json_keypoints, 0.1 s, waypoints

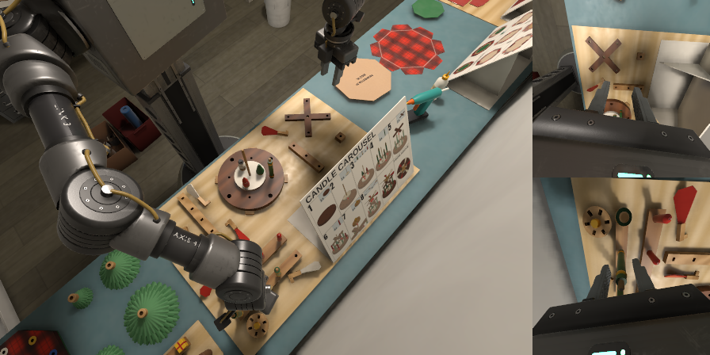R 638 -337 115, 0 0 -100, -99 -14 0, 39. L 450 240 280, 0 0 -100, 96 -28 0, 40. Base. Camera 712 -303 877, -31 28 -91, 77 63 -7
{"right": {"points": [638.3, -337.2, 235.2, 667.3, -333.0, 115.1, 608.9, -341.4, 115.2]}, "left": {"points": [450.1, 239.8, 400.4, 479.1, 231.5, 280.4, 421.7, 248.3, 280.3]}, "base": [0.0, 0.0, 0.000]}

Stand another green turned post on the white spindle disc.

{"right": {"points": [637.9, -337.1, 235.2, 648.0, -335.9, 115.2, 628.2, -338.5, 115.2]}, "left": {"points": [450.2, 241.5, 400.3, 478.6, 232.3, 280.3, 421.1, 249.0, 280.3]}}
